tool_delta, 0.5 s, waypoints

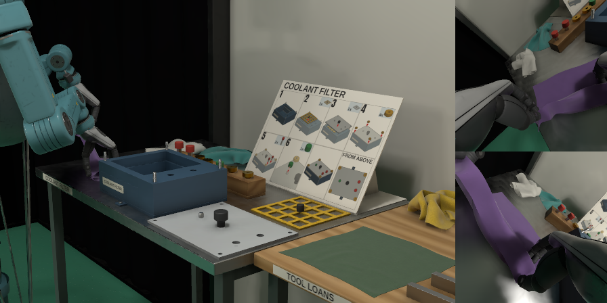R -363 491 1742, -14 99 -5, 89 15 43, 38, tips 15 21 124, 21 74 126, 4 74 126. L -437 400 1910, -18 97 -15, -77 -24 -59, 0, tips 19 -43 123, 22 -56 126, 5 -47 122. Base. Camera 511, 0 24 97, 100 0 0

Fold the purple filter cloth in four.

R494469517504499500501t500500500i500502501m499501501 L500499500t500472485i498524489m500504498 B500500500
